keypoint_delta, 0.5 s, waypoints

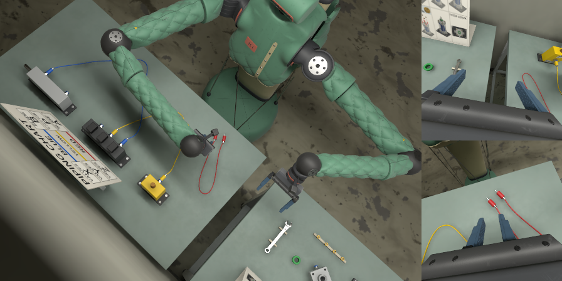R 159 1539 448, 36 86 37, 71 0 -70, 31. L 397 1428 189, -50 71 -51, -72 0 70, 110. Camera 1634, 11 95 28, 99 -11 0

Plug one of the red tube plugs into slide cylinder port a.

R597518486429503502455503548 L500500500
